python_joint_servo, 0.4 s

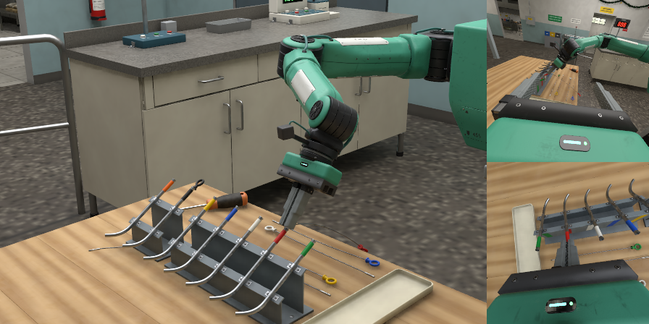R joints 95 18 -99 80 -116 66 65, 772 -30 958, 57 5 -82, 8 -100 0, 3. L joints 38 32 7 97 -69 87 -45, 602 291 1124, 21 -98 -7, -98 -20 -3, 110. Torso joints 578. Camera 1505 825 1492, -56 -75 -35, -80 60 -2
right.servo_j([1.657, 0.313, -1.720, 1.396, -2.017, 1.159, 1.137])
right.gripper.move(0.003)
left.servo_j([0.655, 0.566, 0.126, 1.687, -1.197, 1.526, -0.778])
left.gripper.move(0.110)
torso.move(0.578)

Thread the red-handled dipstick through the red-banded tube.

right.servo_j([1.632, 0.363, -1.772, 1.555, -2.382, 1.089, 1.397])
right.gripper.move(0.000)
left.servo_j([0.655, 0.566, 0.126, 1.686, -1.197, 1.526, -0.779])
